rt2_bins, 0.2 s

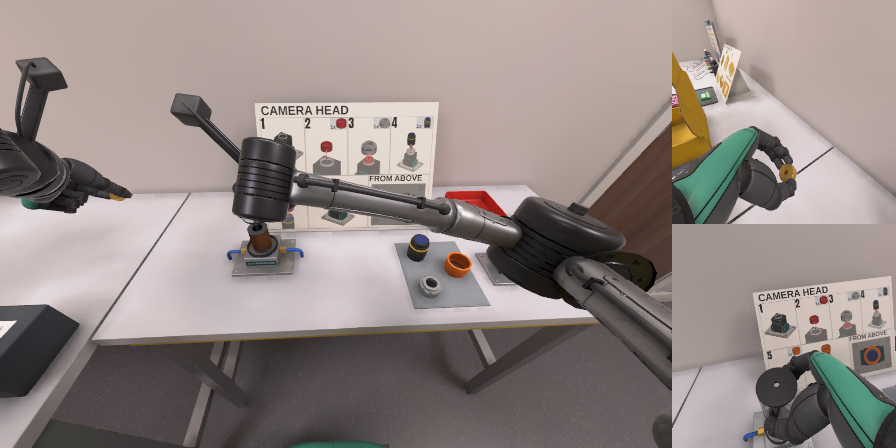R 497 132 168, 29 57 -77, 89 -46 0, 50, tips 16 13 124, 24 78 125, 6 77 125, -10 43 56, -22 42 51. L 506 377 186, 57 -15 -81, -26 -97 0, 18, tips 15 -31 124, 24 -63 125, 6 -64 125, -10 -43 56, -22 -42 51. Base. Head -2 34. Camera 153 -2 429, 73 -2 -68, -3 -100 0

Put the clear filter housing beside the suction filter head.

0 117 102 127 128 128 121 161 128 128 128 128 128 128 128 128 128 128 128 128 128 128 128 128 128 128 128 128 128 248 128 128 128 128 128 128 128 128 128 128 128 128 128 128 128 128 128 128 128 128
